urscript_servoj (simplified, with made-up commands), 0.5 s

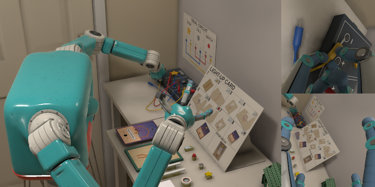R joints 36 46 8 118 106 -66 78, 438 -194 432, 32 94 -11, 94 -33 -12, 126, tips 0 -73 123, 72 0 123, 0 72 123, -72 0 123. L joints 16 79 -33 81 40 -62 -62, 415 728 41, 23 59 -77, -21 81 55, 0, tips 0 25 123, 9 0 124, 0 17 79, -7 0 124. Torso joints 458. Base. Camera 290 -1390 1159, 1 87 -50, 100 -2 -2
right: servoj([0.6330, 0.8086, 0.1337, 2.0589, 1.8437, -1.1454, 1.3563])
right: rq_move(0)
right: set_thumb([0.000, -0.073, 0.123])
right: set_index([0.072, 0.000, 0.123])
right: set_middle([0.000, 0.072, 0.123])
right: set_ring([-0.072, 0.000, 0.123])
left: servoj([0.2747, 1.3761, -0.5813, 1.4184, 0.6947, -1.0853, -1.0818])
left: rq_move(255)
left: set_thumb([0.000, 0.025, 0.123])
left: set_index([0.009, 0.000, 0.124])
left: set_middle([0.000, 0.017, 0.079])
left: set_ring([-0.007, 0.000, 0.124])
set_torso([0.458])
set_base([0.000, 0.000, 0.0000])

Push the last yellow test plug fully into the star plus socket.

left: servoj([0.2819, 1.4016, -0.5696, 1.4243, 0.7248, -1.0953, -1.1036])
left: set_thumb([0.000, 0.025, 0.124])
left: set_index([0.003, 0.000, 0.121])
left: set_middle([0.000, 0.017, 0.080])
left: set_ring([0.002, 0.000, 0.120])
